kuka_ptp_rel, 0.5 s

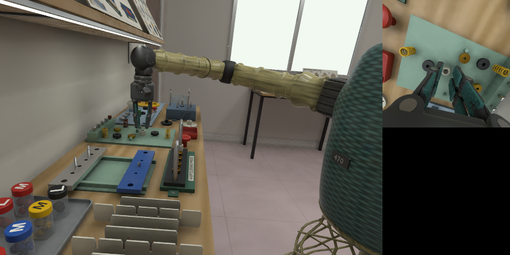R joints 97 60 90 104 -85 -95 -47, 730 -347 61, 0 0 -100, 100 2 0, 24. Torso joints 446. Base. Camera 616 493 315, -8 -95 -30, -100 6 7

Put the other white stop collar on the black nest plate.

PTP_REL {A1 -0.80, A2 0.22, A3 -1.19, A4 0.41, A5 -0.84, A6 1.74, A7 0.06}
